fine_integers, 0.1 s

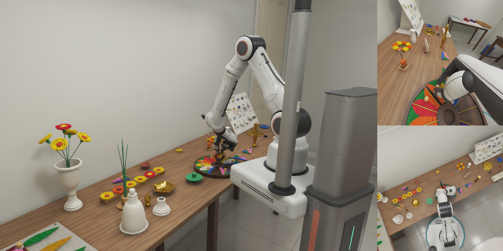R 603 -88 66, 35 1 -94, 2 -100 0, 2, tips 22 48 177, 23 80 179, 10 63 92, -14 60 83, -31 58 75. Base. Camera -628 860 681, 82 -49 -29, -51 -86 1
60349,-8849,6591,-30831,-323,-5580,202,2158,4834,17701,2261,8014,17890,950,6317,9243,-1448,5972,8264,-3091,5847,7460,0,0,0

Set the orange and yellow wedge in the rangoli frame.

60350,-8822,5098,-30907,-20,-5572,0,2249,5448,17558,2301,7441,17751,944,6290,9208,-1462,5978,8300,-3042,5873,7440,-2,-11,1
